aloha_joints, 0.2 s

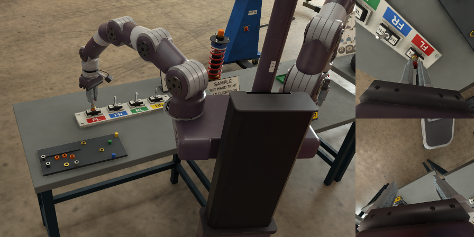R joints 40 17 21 127 0 14 -40, 270 -365 229, 0 0 -100, 0 100 0, 94. L joints 39 70 13 54 0 43 12, 471 514 96, 0 0 -100, -77 64 -1, 13. Torso joints 889. Base. Camera -859 378 1013, 78 -15 -60, -12 -99 9
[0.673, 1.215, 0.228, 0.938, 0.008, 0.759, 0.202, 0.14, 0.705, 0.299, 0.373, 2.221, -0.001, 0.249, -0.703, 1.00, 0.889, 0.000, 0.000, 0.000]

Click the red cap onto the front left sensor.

[0.674, 1.233, 0.225, 0.924, 0.008, 0.758, 0.201, 0.00, 0.704, 0.299, 0.373, 2.221, -0.002, 0.250, -0.702, 1.00, 0.889, 0.000, 0.000, 0.000]
